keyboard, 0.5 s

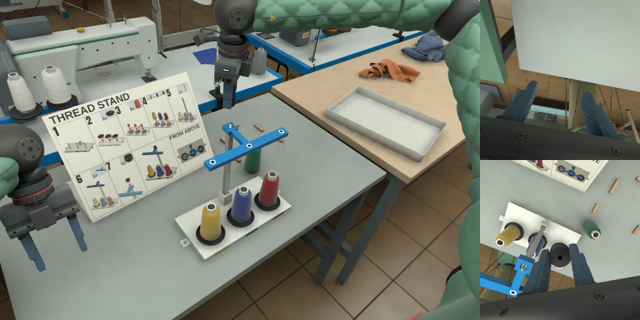R 8 430 700, 0 100 0, 24 0 97, 27. L -291 563 337, 26 90 -35, 81 0 59, 63. Base. Camera 745, 5 67 74, 100 -8 0

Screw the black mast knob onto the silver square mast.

R> d5 r10 s65 q6 x8
